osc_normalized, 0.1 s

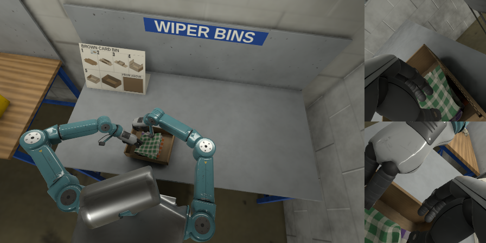R 488 139 946, -1 -3 -100, 11 99 -3, 28, tips 15 26 125, 21 68 125, 4 68 125. L 397 160 925, 0 -8 -100, 2 100 -8, 24, tips 15 -27 124, 21 -66 125, 4 -66 125. Base. Camera 82 -134 1978, 44 5 -90, 20 -98 5

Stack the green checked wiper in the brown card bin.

[0.001, -0.067, 0.029, 0.019, 0.002, -0.069, 0.33, 0.000, 0.019, 0.000, 0.000, -0.017, 0.000, 0.001, -0.020, 0.000, 0.002, 0.041, 0.066, 0.033, 0.000, 0.045, 0.40, 0.000, -0.026, 0.000, 0.000, 0.020, 0.000, 0.000, 0.020, 0.000, 0.000, 0.000, 0.000]
